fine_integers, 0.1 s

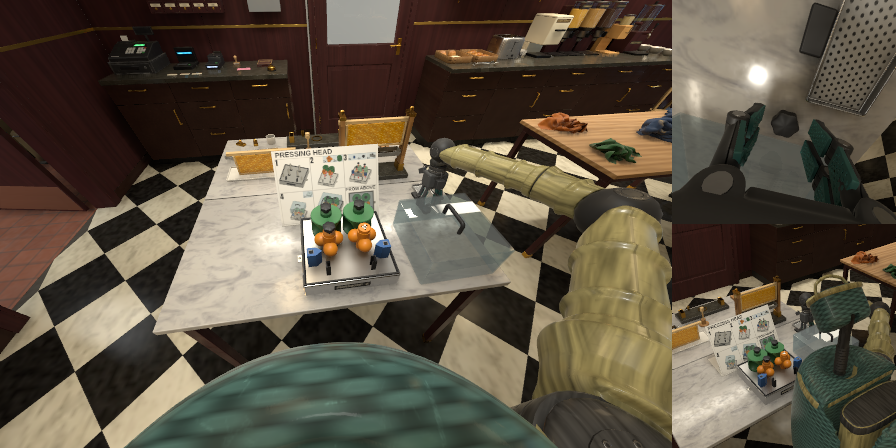R 820 -475 52, -16 0 -99, 7 -100 -1, 59. Base. Camera 132 -8 700, 68 -7 -73, -10 -100 0
82014,-47489,5193,-31230,-1032,2577,5912,0,0,0

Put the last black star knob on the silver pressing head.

81833,-47634,3321,-31219,-1018,3572,5911,-3,-1,-2
